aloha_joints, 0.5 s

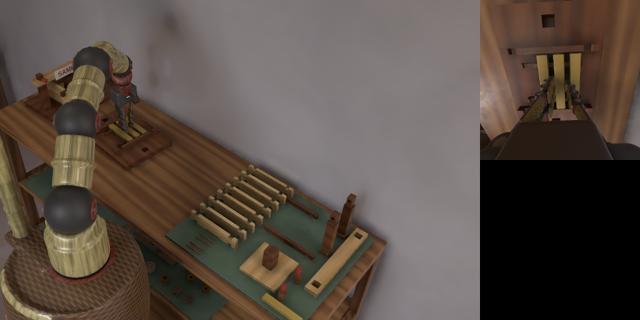R joints -40 50 20 55 0 54 -46, 614 491 861, 0 0 -100, 100 -7 0, 21. Torso joints 245. Base. Camera -428 -868 2161, 60 45 -66, 64 -77 5
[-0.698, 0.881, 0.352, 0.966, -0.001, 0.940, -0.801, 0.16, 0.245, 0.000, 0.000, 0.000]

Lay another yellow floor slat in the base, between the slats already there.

[-0.698, 0.881, 0.351, 0.966, -0.001, 0.942, -0.800, 0.27, 0.245, 0.000, 0.000, 0.000]
